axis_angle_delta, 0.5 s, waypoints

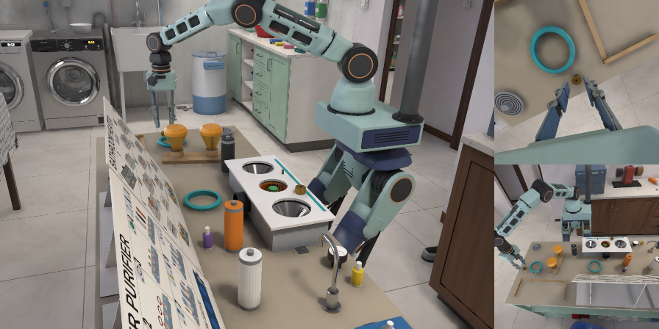R 575 -355 874, 0 -1 -100, 97 -25 1, 37. Base. Camera 753 1117 1361, -29 -86 -41, -95 31 2

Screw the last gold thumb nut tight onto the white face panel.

position: 0.2 0.2 -2.8
base: 0.0 0.0 0.0
